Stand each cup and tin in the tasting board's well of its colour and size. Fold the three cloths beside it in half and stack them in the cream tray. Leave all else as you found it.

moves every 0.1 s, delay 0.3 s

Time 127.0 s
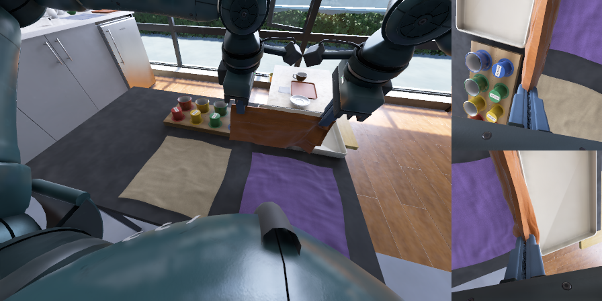C549 R560560323508595530523469592002e617526267 L511559335508595530477531408002e433501313 E514549

R528500525506500498500 L527500527506500498500
R526500527506500499500e504503495 L526500528507500498500
R524500529507500499500e503502496 L524500529507501498500
R522501530507500498500 L522500531507501498500
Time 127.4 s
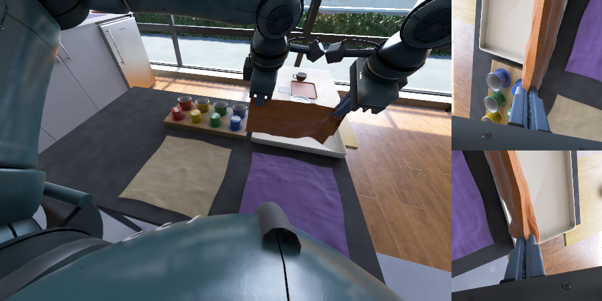C549 R573560333510592539522460589002e621529262 L525559345509592538478539411002e445502315 E514549

R520502531507500498500 L520502533507500498500e521507500
R518503532507500498500 L518503534507500498500
R516506533507501498500 L516505534507500498500
R514507534506500498500 L513507535507500499500
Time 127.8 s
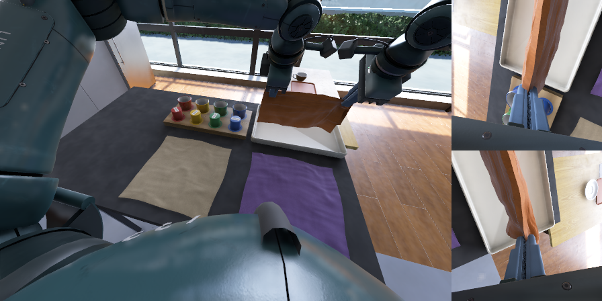C549 R584560345512587547521451585002e622530262 L536560357512588547478548415002e456506317 E514549

R512508534506500498500 L511507536507500499500
R510508533507500499500 L510507535507500498500
R507507528506500499500 L507507530506500498500e513512500
R504505523504500499500 L504505523504500499500
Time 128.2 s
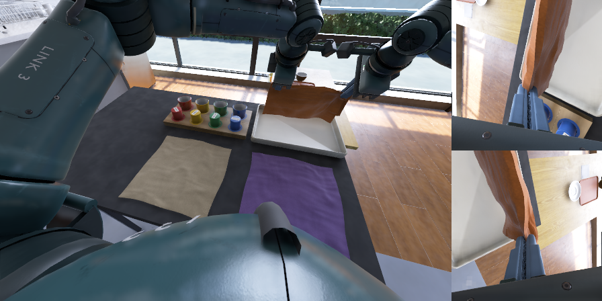C549 R591562360514582555520443580002e620533266 L543562372514583555480556420002e465511317 E514549

R503503515503500499500e494498507 L502503516503500499500
R502502509e497498503 L501502510
R500500504
L500500501
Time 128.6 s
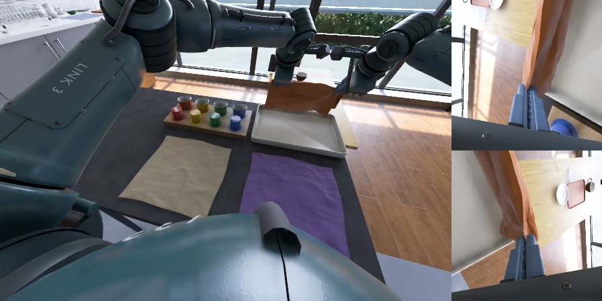C549 R595565373516577561519437575002e616536271 L546565385515578561481563425002e471517317 E514549

hold
hold
hold
hold
